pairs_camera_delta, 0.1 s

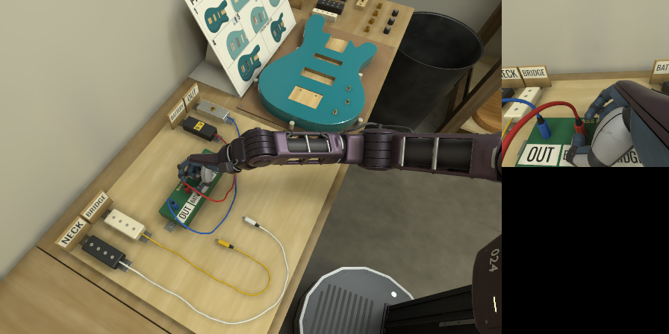R -144 47 678, -49 80 34, -73 -59 34, 12, tips 16 22 91, 14 56 92, 5 37 55, -9 35 49, -18 34 44. Base. Camera 656, 1 -51 -86

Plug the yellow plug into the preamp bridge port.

position x=+15 y=-22 z=-19 rotation rx=+3.2 ry=-2.1 rz=-2.3 grip=+2 thumb thumb_x=-2 thumb_y=+0 thumb_z=+0 index index_x=+0 index_y=+2 index_z=-1 middle middle_x=+0 middle_y=+0 middle_z=+5 ring ring_x=+0 ring_y=-1 ring_z=+4 little little_x=+0 little_y=-1 little_z=+2 | base forward=+0 left=+0 turn_left=+0.0
